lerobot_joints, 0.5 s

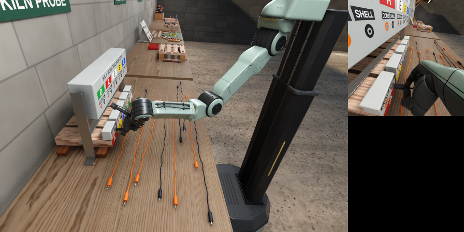R joints -32 44 62 -43 -106 128, 739 221 65, 47 1 -88, -13 -99 -8, 0, tips 21 47 126, 25 65 130, 8 53 79, -13 50 70. Torso joints 610. Base. Camera 535 939 622, -3 -85 -53, -100 0 6
{"j1.pos": -32.0, "j2.pos": 44.2, "j3.pos": 61.8, "j4.pos": -43.0, "j5.pos": -105.5, "j6.pos": 127.8, "grip.pos": 0, "thumb_x.pos": 21.0, "thumb_y.pos": 47.1, "thumb_z.pos": 126.5, "index_x.pos": 25.4, "index_y.pos": 64.7, "index_z.pos": 129.5, "middle_x.pos": 8.2, "middle_y.pos": 52.6, "middle_z.pos": 78.6, "ring_x.pos": -13.4, "ring_y.pos": 50.1, "ring_z.pos": 70.4, "t1.pos": 610.3, "forward.pos": 0.0, "left.pos": 0.0, "turn_left.pos": 0.0}

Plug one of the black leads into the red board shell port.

{"j1.pos": -31.2, "j2.pos": 47.1, "j3.pos": 56.1, "j4.pos": -42.3, "j5.pos": -102.9, "j6.pos": 129.0, "grip.pos": 0, "thumb_x.pos": 25.5, "thumb_y.pos": 64.8, "thumb_z.pos": 116.7, "index_x.pos": 29.3, "index_y.pos": 45.8, "index_z.pos": 117.8, "middle_x.pos": 8.2, "middle_y.pos": 53.6, "middle_z.pos": 75.6, "ring_x.pos": -13.4, "ring_y.pos": 51.0, "ring_z.pos": 68.3, "t1.pos": 610.4, "forward.pos": -0.3, "left.pos": 0.0, "turn_left.pos": 0.0}
